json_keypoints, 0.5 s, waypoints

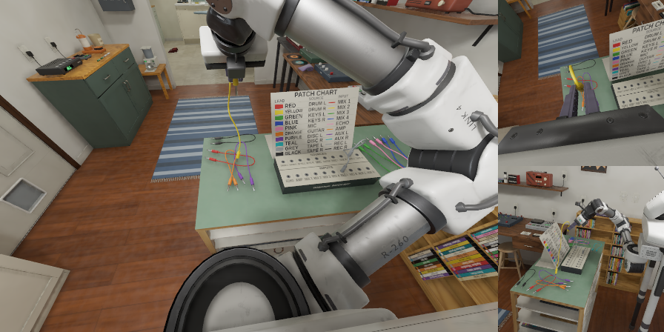R 669 -29 1204, 69 -2 -72, -2 -100 1, 13. Base. Camera 248 -10 1356, 66 -8 -75, -12 -99 0
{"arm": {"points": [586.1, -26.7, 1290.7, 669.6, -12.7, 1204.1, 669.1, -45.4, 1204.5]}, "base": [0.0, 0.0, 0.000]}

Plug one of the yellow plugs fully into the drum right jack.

{"arm": {"points": [582.9, -30.4, 1294.4, 668.3, -20.1, 1210.1, 668.5, -40.1, 1210.3]}, "base": [0.0, -0.1, 0.000]}
